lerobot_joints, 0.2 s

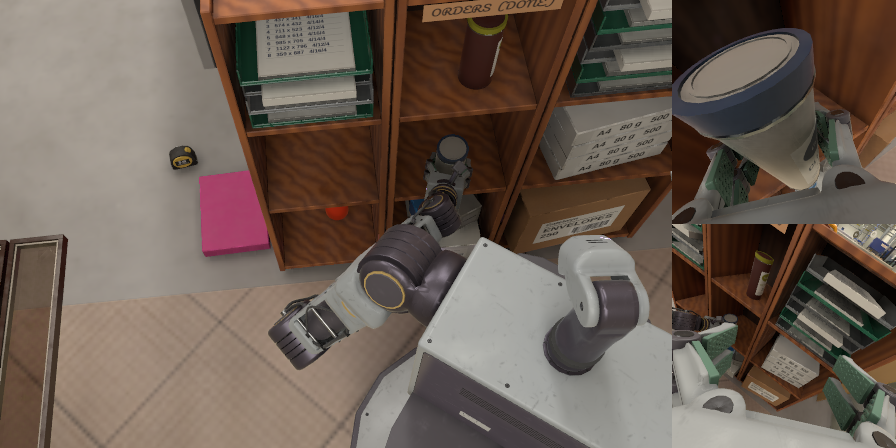R joints 35 46 -17 141 -112 72 2, 472 -74 1014, 55 70 -46, 82 -54 18, 112. L joints -24 25 -6 114 -25 -42 -125, 515 371 557, 81 28 -52, 31 -95 -1, 70. Torso joints 164. Camera -321 93 2007, 35 27 -90, 53 -85 -4
{"right_j1.pos": 35.4, "right_j2.pos": 45.6, "right_j3.pos": -17.3, "right_j4.pos": 141.3, "right_j5.pos": -112.2, "right_j6.pos": 72.3, "right_j7.pos": 2.3, "right_grip.pos": 100, "left_j1.pos": -23.7, "left_j2.pos": 24.8, "left_j3.pos": -6.1, "left_j4.pos": 114.3, "left_j5.pos": -25.3, "left_j6.pos": -42.3, "left_j7.pos": -125.0, "left_grip.pos": 62, "t1.pos": 164.5}

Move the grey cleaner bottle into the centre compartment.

{"right_j1.pos": 35.2, "right_j2.pos": 45.7, "right_j3.pos": -17.2, "right_j4.pos": 141.4, "right_j5.pos": -112.2, "right_j6.pos": 72.2, "right_j7.pos": 2.2, "right_grip.pos": 100, "left_j1.pos": -16.9, "left_j2.pos": 26.9, "left_j3.pos": -6.7, "left_j4.pos": 108.2, "left_j5.pos": -20.6, "left_j6.pos": -41.4, "left_j7.pos": -126.6, "left_grip.pos": 57, "t1.pos": 165.1}
